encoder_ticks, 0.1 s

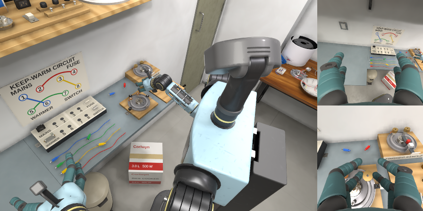R joints -11 8 20 116 2 -58 102, 487 -440 115, 70 -34 -63, -43 -90 0, 33, tips 19 -25 131, 19 24 131, -19 13 130, -19 -24 133. L joints -2 55 58 141 -87 88 -73, 384 316 486, 81 -37 -46, -35 -93 12, 112, tips 19 66 131, 19 -66 131, -19 -66 131, -19 66 131. Torso joints 875. Base. Camera 124 412 976, 18 -64 -75, -93 -36 8
1923,2137,2279,3367,2071,1389,3208,33,19,-25,131,19,24,131,-19,13,130,-19,-24,133,2021,2678,2704,3658,1063,3055,1219,112,19,66,131,19,-66,131,-19,-66,131,-19,66,131,875,0,0,2048

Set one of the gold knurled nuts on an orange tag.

1954,2144,2248,3297,2074,1437,3199,33,19,-25,132,19,24,131,-19,10,129,-19,-22,132,2022,2678,2706,3658,1065,3056,1220,112,19,66,131,19,-66,131,-19,-66,131,-19,66,131,874,0,0,2048
